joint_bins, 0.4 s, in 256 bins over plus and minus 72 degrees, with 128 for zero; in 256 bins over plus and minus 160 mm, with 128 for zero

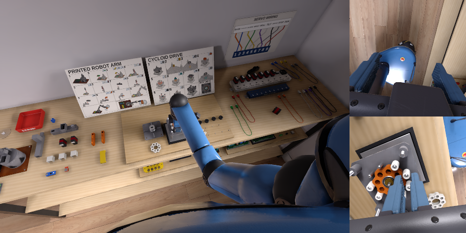R joints -9 15 86 0 -100 -71, 522 -147 966, 0 -1 -100, -98 17 0, 15. L joints 86 -2 115 0 -113 0, 102 548 1012, 0 1 -100, 100 -8 0, 94. Torso joints 845. Base. Head -15 57. Camera 98 -18 1758, 53 -14 -84, -26 -97 0

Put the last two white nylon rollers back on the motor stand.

129 128 132 128 124 131 41 128 128 128 128 128 128 255 128 128 128 128 128 128
